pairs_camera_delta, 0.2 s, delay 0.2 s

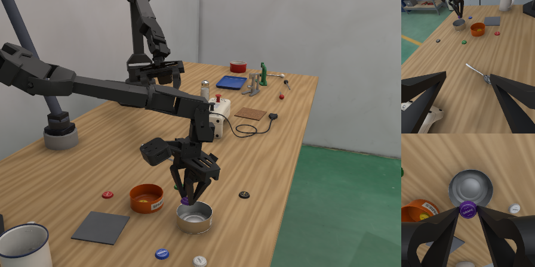R -30 138 808, -13 93 35, 56 36 -75, 28. L -115 -115 1145, 14 92 -37, -98 17 5, 66. Camera 1332, 2 -91 -41

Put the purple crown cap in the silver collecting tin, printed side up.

R: position x=+5 y=+9 z=+0 rotation rx=-0.1 ry=+0.0 rz=+0.6 grip=-3 | L: position x=+0 y=+0 z=+0
